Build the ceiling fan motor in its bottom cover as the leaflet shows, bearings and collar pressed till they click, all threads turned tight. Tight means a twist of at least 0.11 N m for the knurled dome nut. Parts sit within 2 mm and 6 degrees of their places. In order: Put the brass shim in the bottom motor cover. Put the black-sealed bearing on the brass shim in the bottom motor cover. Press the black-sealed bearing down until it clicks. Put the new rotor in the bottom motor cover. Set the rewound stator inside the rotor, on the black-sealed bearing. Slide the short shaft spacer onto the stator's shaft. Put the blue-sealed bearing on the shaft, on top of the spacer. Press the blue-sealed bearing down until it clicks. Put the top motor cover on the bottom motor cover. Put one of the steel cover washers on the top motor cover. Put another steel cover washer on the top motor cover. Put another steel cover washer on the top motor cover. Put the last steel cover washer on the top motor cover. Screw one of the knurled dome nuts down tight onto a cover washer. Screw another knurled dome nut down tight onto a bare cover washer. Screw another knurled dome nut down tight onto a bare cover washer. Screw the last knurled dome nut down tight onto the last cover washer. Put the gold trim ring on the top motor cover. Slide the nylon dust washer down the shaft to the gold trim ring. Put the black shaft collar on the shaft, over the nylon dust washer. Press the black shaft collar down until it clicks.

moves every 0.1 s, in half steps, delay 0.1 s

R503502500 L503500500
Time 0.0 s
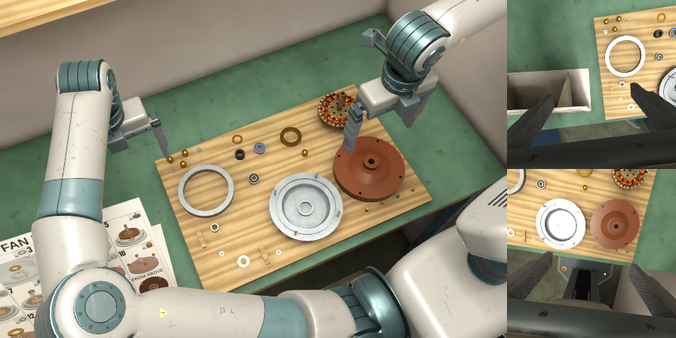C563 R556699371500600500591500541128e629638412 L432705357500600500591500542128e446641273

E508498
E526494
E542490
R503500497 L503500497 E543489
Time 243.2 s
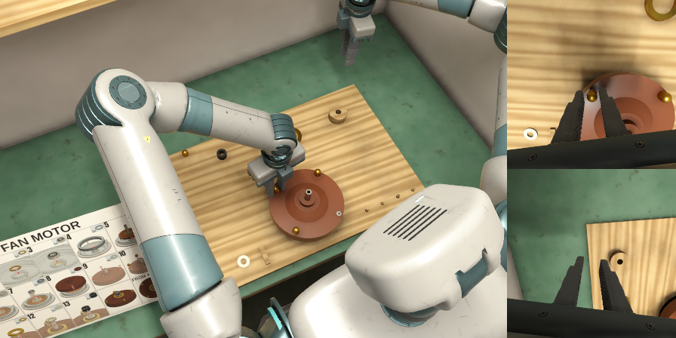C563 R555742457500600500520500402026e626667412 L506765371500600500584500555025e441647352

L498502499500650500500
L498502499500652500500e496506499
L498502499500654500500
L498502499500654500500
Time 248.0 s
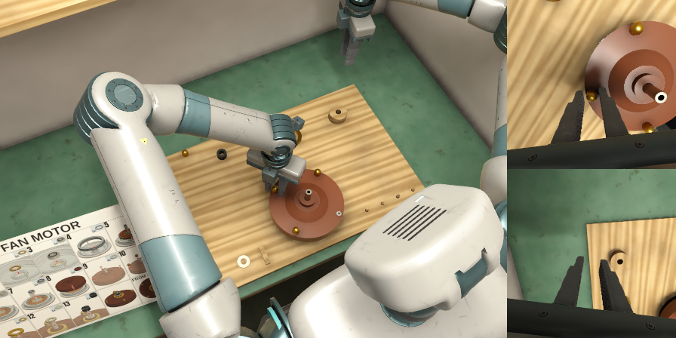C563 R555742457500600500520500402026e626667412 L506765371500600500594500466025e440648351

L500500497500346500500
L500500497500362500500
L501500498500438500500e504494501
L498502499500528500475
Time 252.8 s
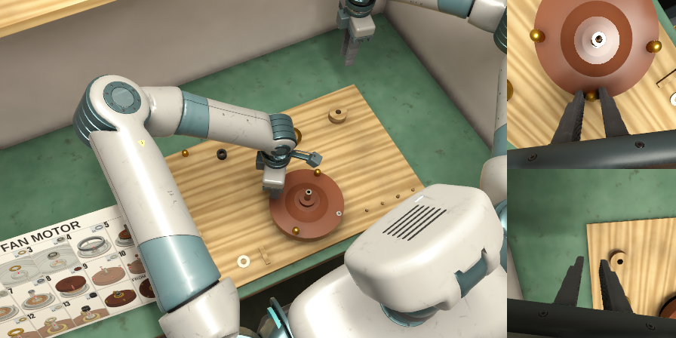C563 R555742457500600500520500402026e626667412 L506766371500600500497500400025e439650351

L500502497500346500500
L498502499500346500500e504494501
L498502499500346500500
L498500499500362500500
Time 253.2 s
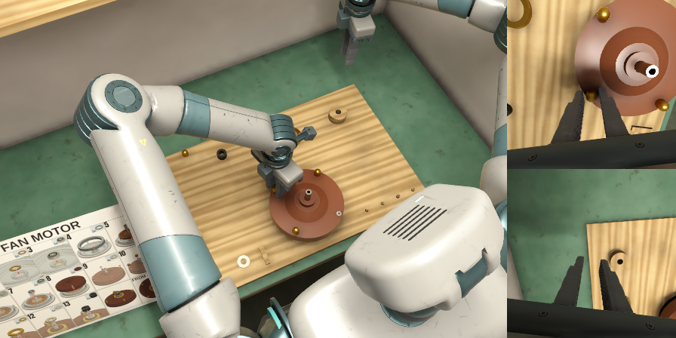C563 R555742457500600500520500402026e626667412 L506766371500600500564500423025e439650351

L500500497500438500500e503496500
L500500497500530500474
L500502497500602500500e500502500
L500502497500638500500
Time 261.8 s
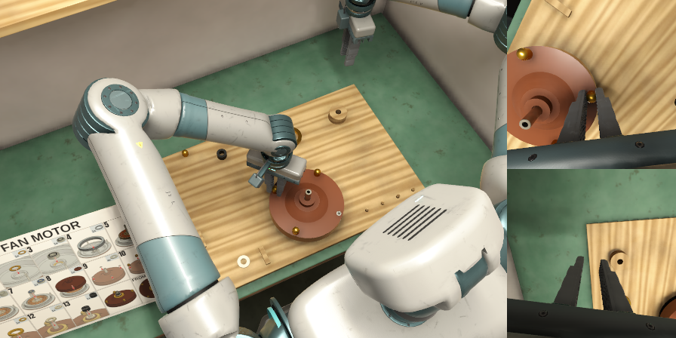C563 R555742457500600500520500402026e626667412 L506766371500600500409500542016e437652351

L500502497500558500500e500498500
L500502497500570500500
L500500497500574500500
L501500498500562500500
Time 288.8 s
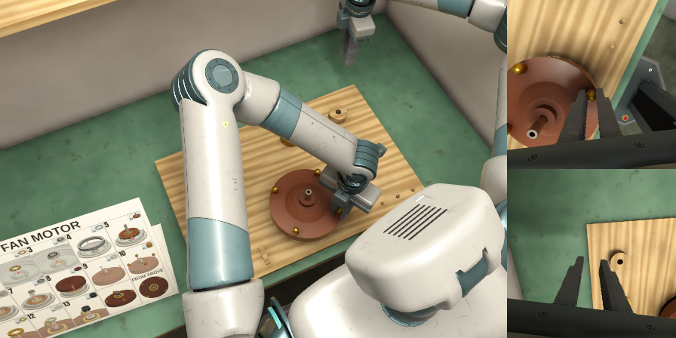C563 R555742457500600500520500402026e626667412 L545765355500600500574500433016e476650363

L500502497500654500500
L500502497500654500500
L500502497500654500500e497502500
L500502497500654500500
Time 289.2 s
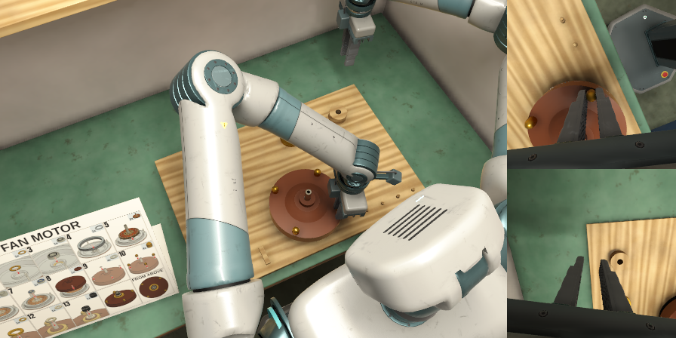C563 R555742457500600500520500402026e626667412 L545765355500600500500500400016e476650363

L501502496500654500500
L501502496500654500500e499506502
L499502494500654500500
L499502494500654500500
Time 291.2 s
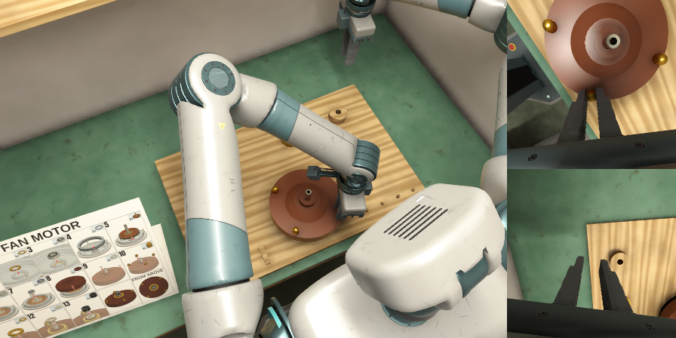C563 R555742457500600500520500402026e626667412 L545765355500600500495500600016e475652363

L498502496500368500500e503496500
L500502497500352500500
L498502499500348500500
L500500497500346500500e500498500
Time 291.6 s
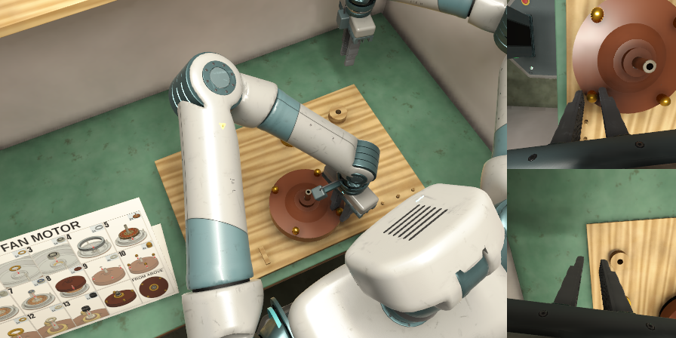C563 R555742457500600500520500402026e626667412 L545765355500600500434500575026e475652363

L500500497500346500500
L500500497500346500500e501492498
L500502497500346500500
L498502499502346501500
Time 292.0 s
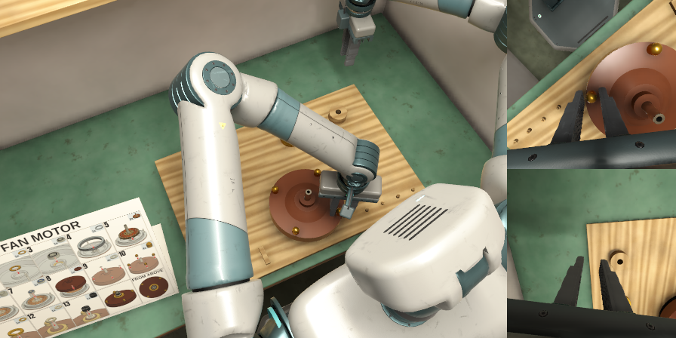C563 R555742457500600500520500402026e626667412 L545765355500600499400500501026e475652363

L498500499502346501500
L500500497502346501500e503496500
L500500497500346500500
L500502497500346500500
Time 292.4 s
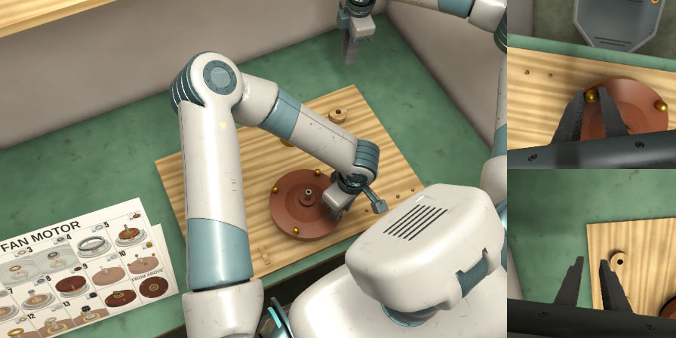C563 R555742457500600500520500402026e626667412 L545765355500600500432500427026e475651363

L500502497500346500500e503498500
L500502497502346501500
L500500497502346501500
L500500497502346501500e503494500
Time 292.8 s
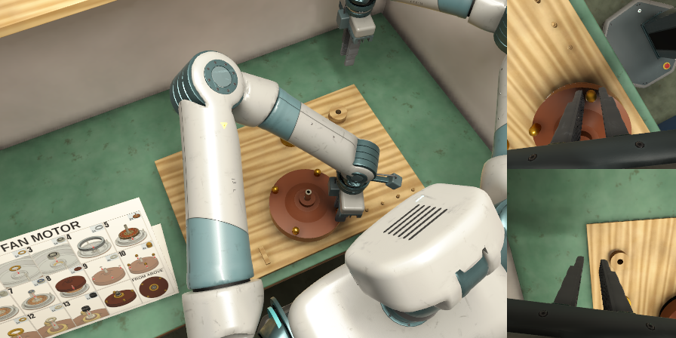C563 R555742457500600500520500402026e626667412 L545765355500600500509500400026e476651363

L498500499501346498500
L497502498501346498500e501496498
L497502498500346500500
L498502496500346500500e504494498
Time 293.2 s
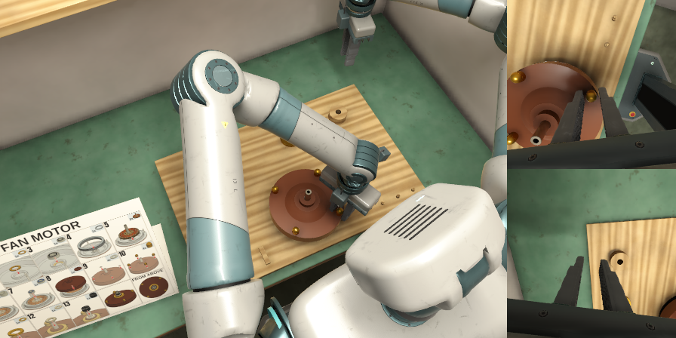C563 R555742457500600500520500402026e626667412 L545765355500600500580500440026e476650363

L500500497500346500500
L500500497500362500500
L500500497500440500500
L498502499500530500474e500500500
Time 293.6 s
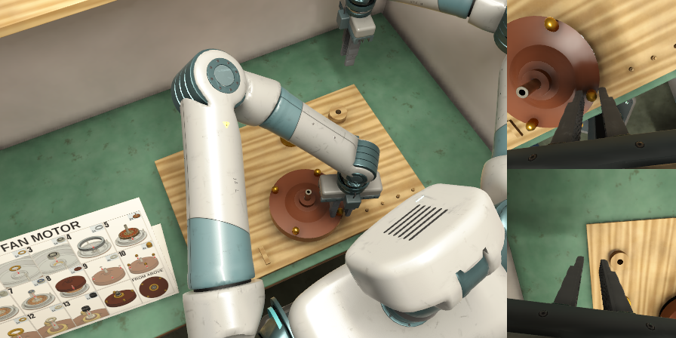C563 R555742457500600500520500402026e626667412 L545765355500600500599500515026e477649363

L498502499500602500500
L498502499500636500500
L498502499500648500500e497502500
L498502499500652500500
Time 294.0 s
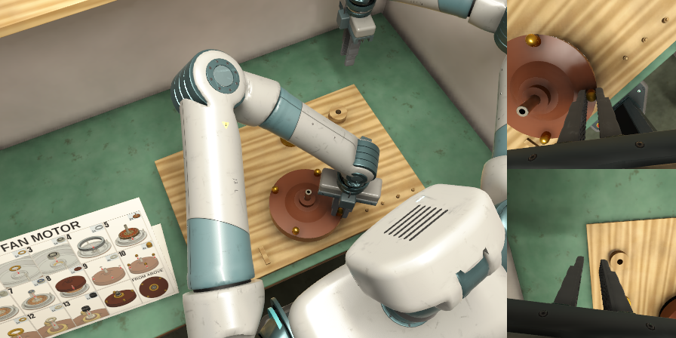C563 R555742457500600500520500402026e626667412 L545765355500600500595500468016e476650363

L500502497500654500500
L500502497500654500500e499506502
L500502497500656500500
L500502497500656500500
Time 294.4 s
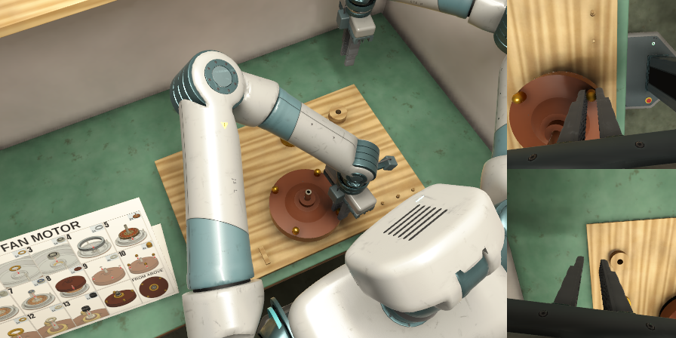C563 R555742457500600500520500402026e626667412 L545765355500600500540500408016e476650363

L500502497500654500500e497504500
L501502496500654500500
L501502496500654500500
L501502496500654500500e500502500
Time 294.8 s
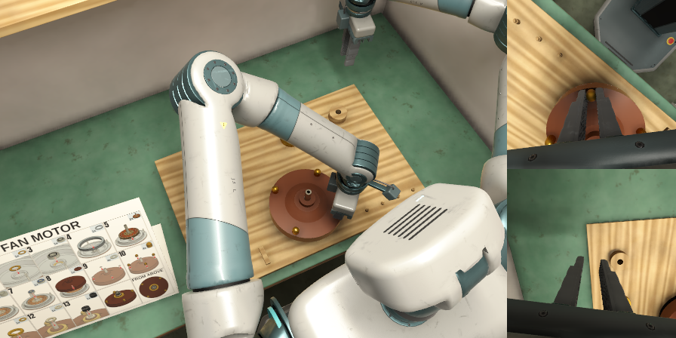C563 R555742457500600500520500402026e626667412 L545765355500600500459500409016e476651363

L501502496498654499500
L499502494499654502500
L499502494499654502500e499504502
L499502494499654502500
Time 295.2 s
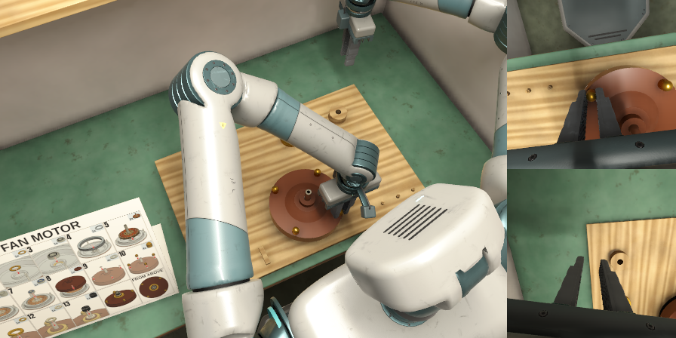C563 R555742457500600500520500402026e626667412 L545766356500600500405500470016e475651363

L499502494499654502500e502504501
L499502494499656502500
L499502494499656502500e500500500
L498502493499654502500
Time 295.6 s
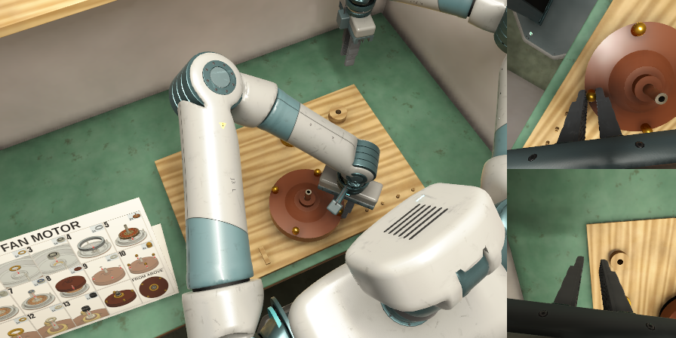C563 R555742458500600500520500402026e627667412 L545766356500600500414500551016e475652364

L496502495499654502500e500500500
L496502495499646502500
L496502495499608502500
hold
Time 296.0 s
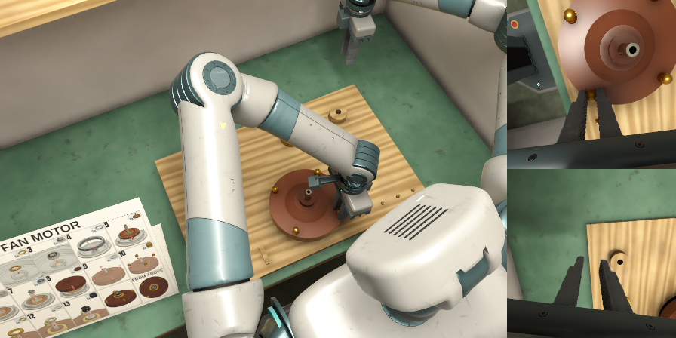C563 R555742458500600500520500402026e626667412 L545766355500600500469500595016e475652363

L496502495500526500500
hold
hold
hold
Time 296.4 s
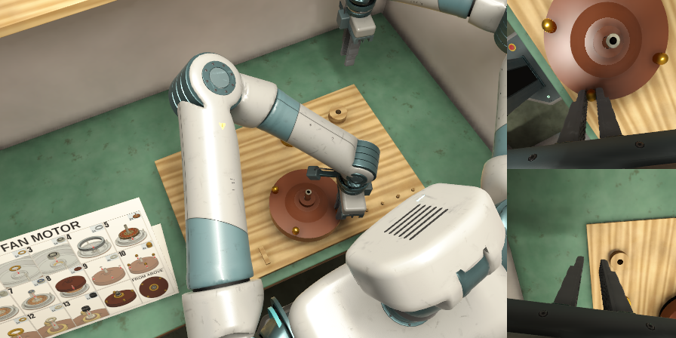C563 R555742458500600500520500402026e626667412 L545766355500600500496500600016e475652364

L500500497
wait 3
L498502496499454502510
L496502495499406502500
L496502495500368500500e500502500
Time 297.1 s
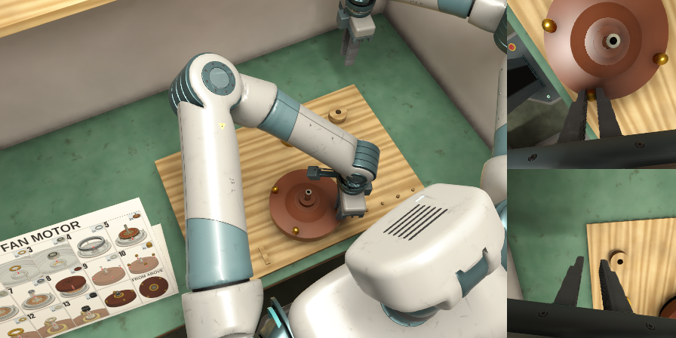C563 R555742457500600500520500402026e626667412 L545766355500600500492500600017e475652364

L497502498500352500500
L498502499500348500500e498494499
L498502499500346500500
L500500497500346500500
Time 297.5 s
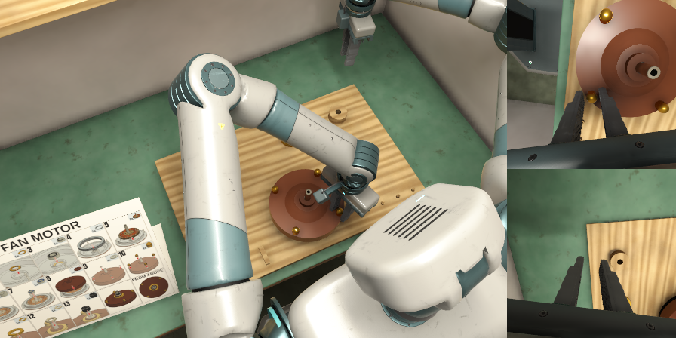C563 R555742457500600500520500402026e626667412 L545766355500600500427500568026e475653364

L500500497502346501500
L500500497502346501500e500498500
L500502497502346501500
L500502497502346501500
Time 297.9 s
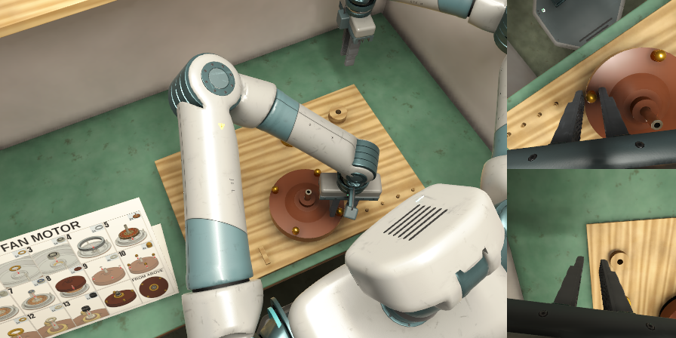C563 R555742457500600500520500402026e626667412 L545766355500600500400500491026e475652364

L500502497500346500500e500498500
L500500497500346500500
L498500499500346500500
L498500499502346501500
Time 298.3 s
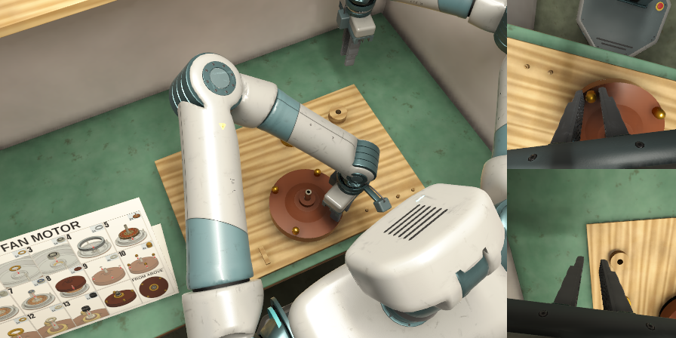C563 R555742457500600500520500402026e626667412 L545766355500600500440500420026e475652364

L498502499502346501500e503498500
L500502497502346501500
L500502497500346500500
L500500497501346498500e498498499
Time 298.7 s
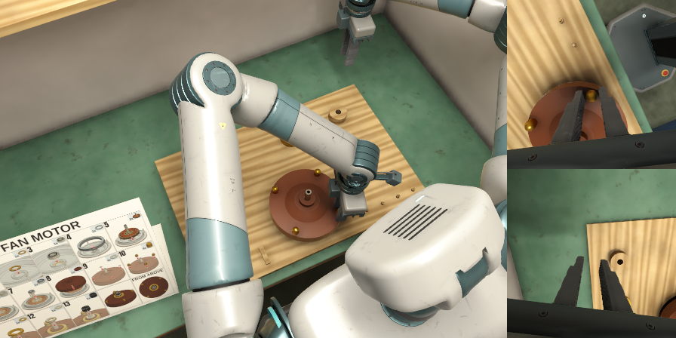C563 R555742457500600500520500402026e626667412 L545766355500600500519500402026e475652364

L498500496501346498500
L498500496500346500500e501494498
L500502497500346500500
L500502497500346500500
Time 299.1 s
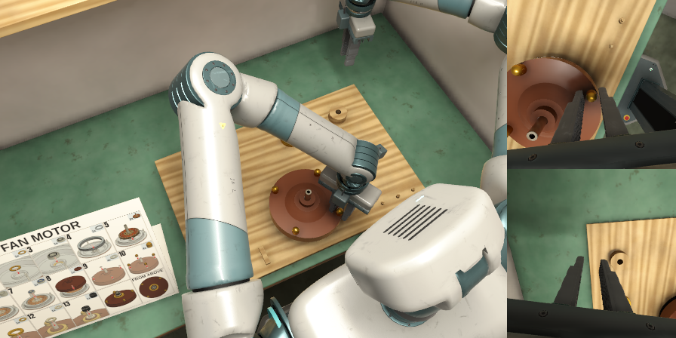C563 R555742457500600500520500402026e626667412 L545766355500600500585500448026e475652363

L500502497500360500500
L500502497500438500500e500498500
L500500497500528500474
L500500497500602500500
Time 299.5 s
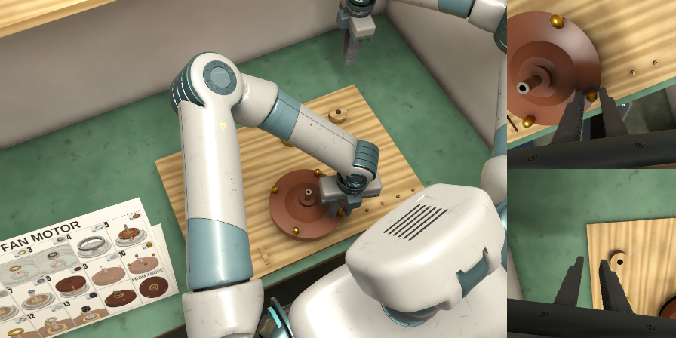C563 R555742457500600500520500402026e626667412 L545766355500600500598500518026e475652363

L500500497500638500500e497502500
L500502497500650500500
L500502497500654500500e500500500
L500502497500654500500
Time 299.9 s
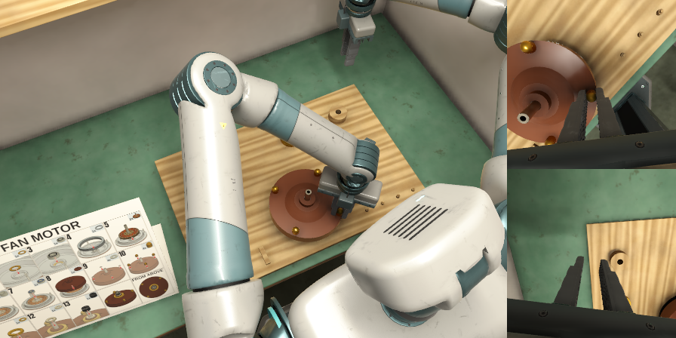C563 R555742457500600500520500402026e626667412 L545766355500600500591500458016e475652363

L500502497500654500500
L500502497500654500500e497502500
L500502497500654500500
L500502497500654500500
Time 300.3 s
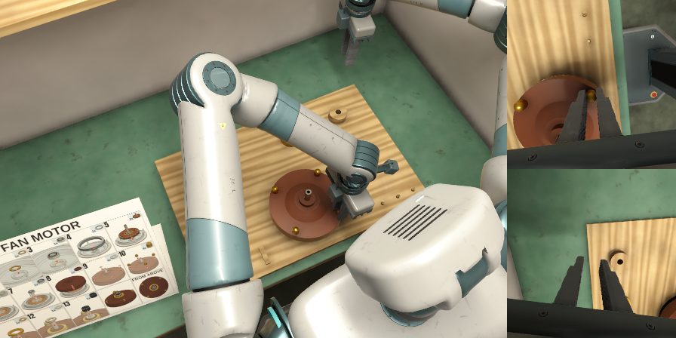C563 R555742457500600500520500402026e626667412 L545766355500600500530500405016e475652364

L500502497500654500500e497500500
L500502497500654500500
L501502496499654502500
L501502496499654502500e502504501
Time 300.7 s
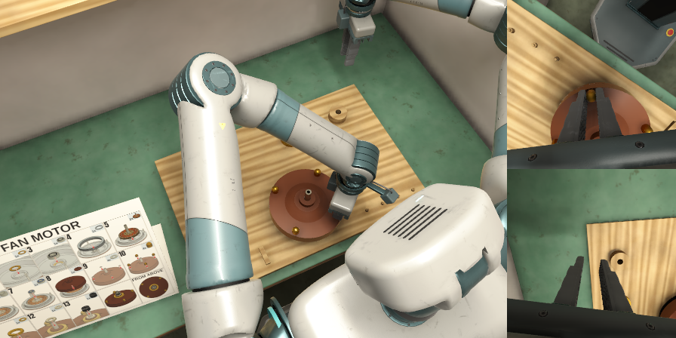C563 R555742457500600500520500402026e626667412 L545766355500600500459500409016e475652364

L499502494499654502500
L499502494497654500500e497500500
L499502494497654500500
L499502494497656500500
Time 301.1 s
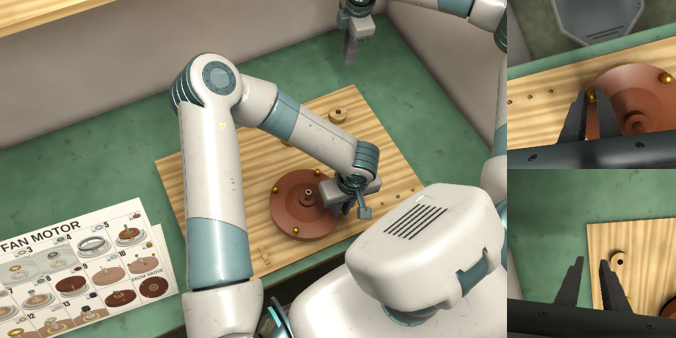C563 R555742458500600500520500402026e626667412 L545766355500600501405500469016e475652364

L499502494500656500500e497502500
L498502496500654500500
L498502496500654500500
L498502496500654500500e498498499
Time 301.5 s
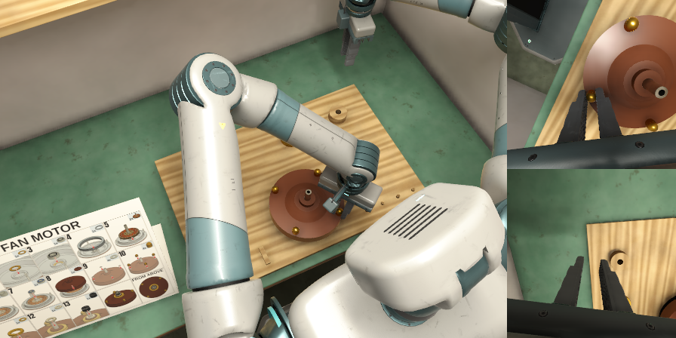C563 R555742458500600500520500402026e627667412 L545766355500600500420500559016e475652364

L498502496500646500500
L498502496500608500500
hold
L498502496499526502500
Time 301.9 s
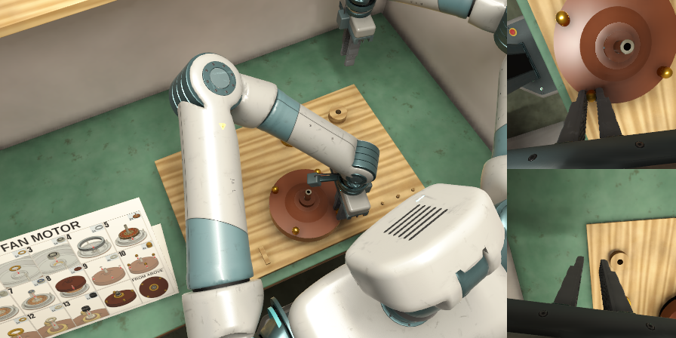C563 R555742457500600500520500402026e626667412 L545766355500600500478500597016e475652364

hold
hold
hold
L498502496500454500510
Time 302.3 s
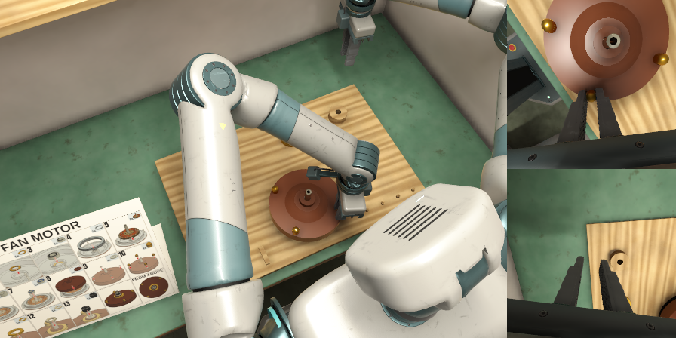C563 R555742457500600500520500402026e626667412 L545766355500600500496500600016e475652364

L498502496500408500500
L497500498500368500500e497502500
L498500499500354500500
L498500499500348500500e501494498
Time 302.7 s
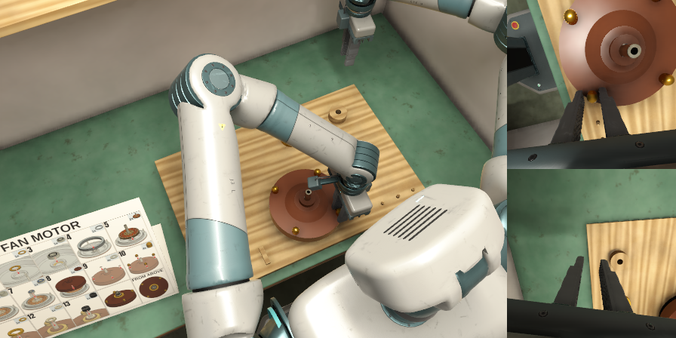C563 R555742457500600500520500402026e626667412 L545766355500600500460500592026e475653364

L500502497500346500500
L500500497500346500500
L500500497502346501500
L500500497502346501500e500496500
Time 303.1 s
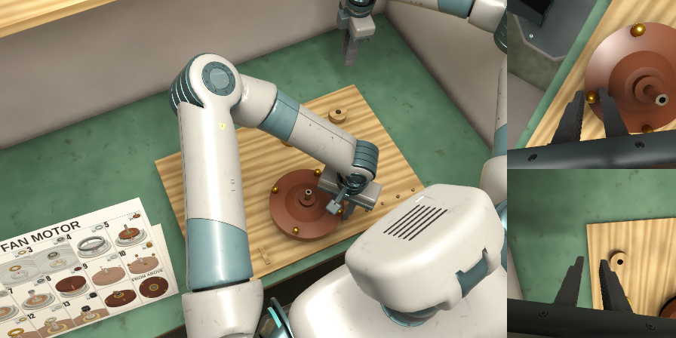C563 R555742457500600500520500402026e626667412 L545766355500600499409500542026e475652364

L500500497502346501500
L500500497502346501500
L500502497500346500500e500498500
L500502497500346500500
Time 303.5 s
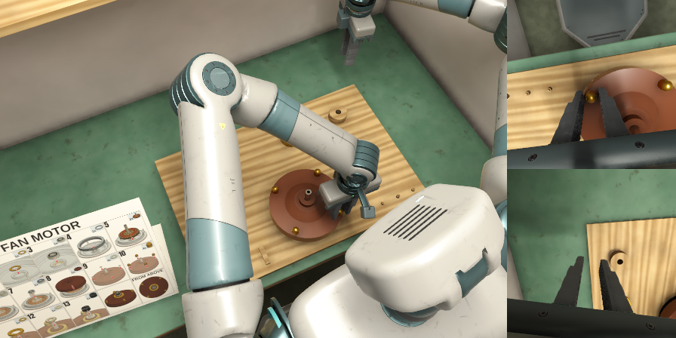C563 R555742457500600500520500402026e626667412 L545766355500600500412500452026e475652364

L498502499500346500500
L500500497502346501500
L500500497502346501500e500498500
L500500497502346501500
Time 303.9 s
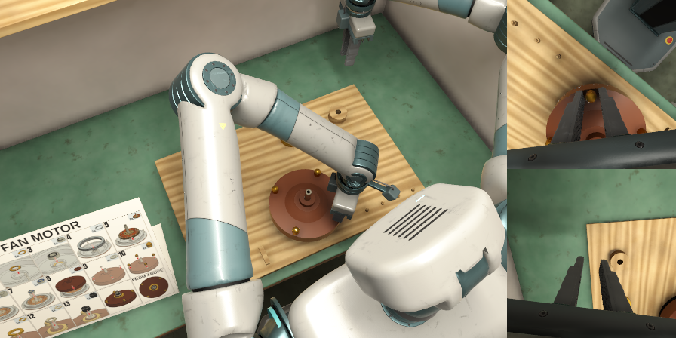C563 R555742457500600500520500402026e626667412 L545766355500600500477499403026e475652364

L500500497500346500500e501494498
L500500497500346500500
L498500499501360498500
L498502499500438500500
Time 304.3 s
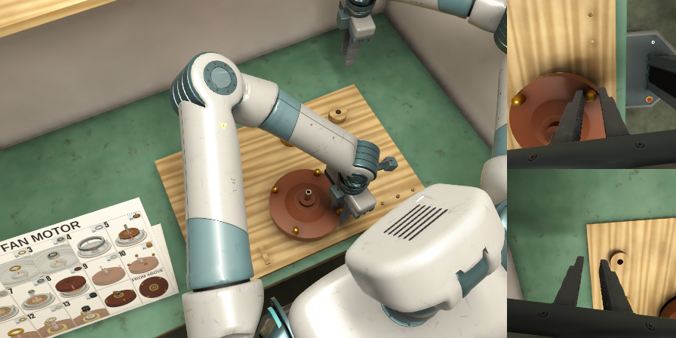C563 R555742457500600500520500402026e626667412 L545766355500600500548500412026e475652363

L500502497500528500474
L500502497500602500500e500500500
L500502497500638500500
L500502497500650500500
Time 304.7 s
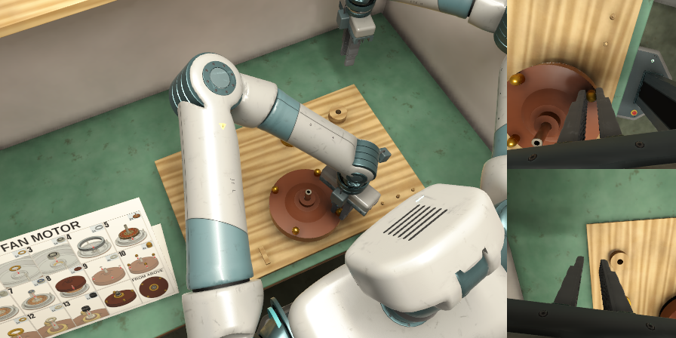C563 R555742457500600500520500402026e626667412 L545766355500600500565500424016e475652364

L500502497500652500500e497500500
L500502497500654500500
L500502497500654500500
L500502497500654500500e497502500
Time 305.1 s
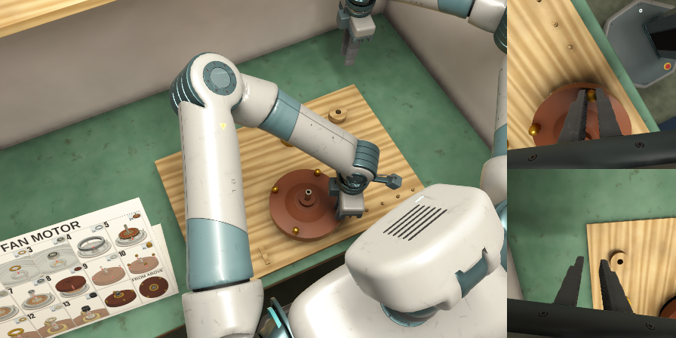C563 R555742457500600500520500402026e626667412 L545766355500600500489500401015e475652363

L500502497498654499500
L498502496498654499500e500502500
L498502496498654499500
L498502496500654500500
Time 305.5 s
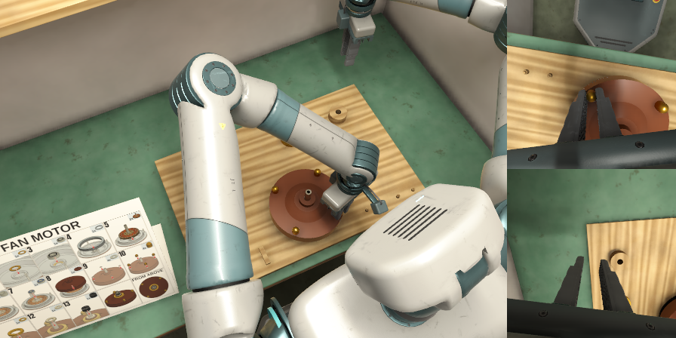C563 R555742457500600500520500402026e626667412 L545766355500600500419500442015e475652364

L498502496500650500500
L498502496500632500500e500500500
L498502496500610500500
L498502496500592500500
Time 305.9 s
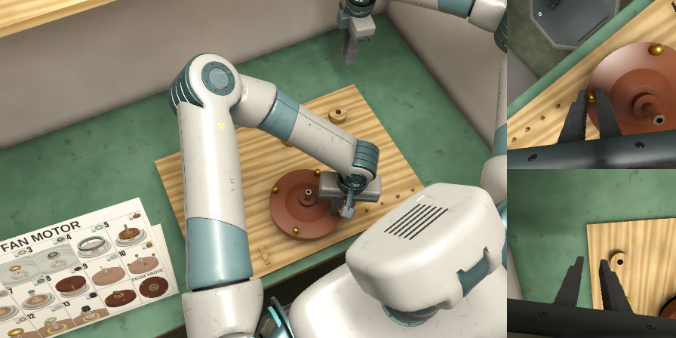C563 R555742458500600500520500402026e626667412 L545766355500600500402500518015e475653364

L498502496500582500500
L498502496500578500500
L498502496500576500500
L498502496500578500500
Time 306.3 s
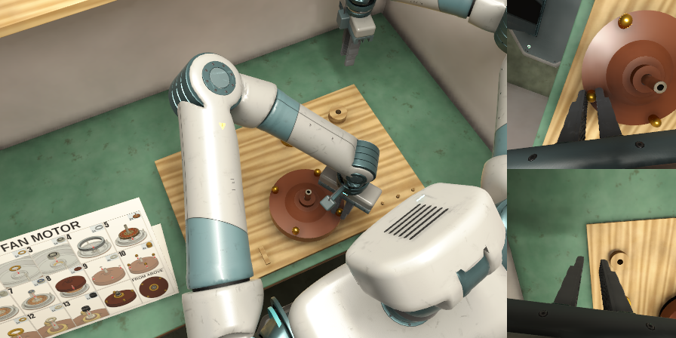C563 R555742457500600500520500402026e626667412 L545766355500600500421500562015e475653364

L498502496500576500500e501496498
L500500497500500500500
hold
hold
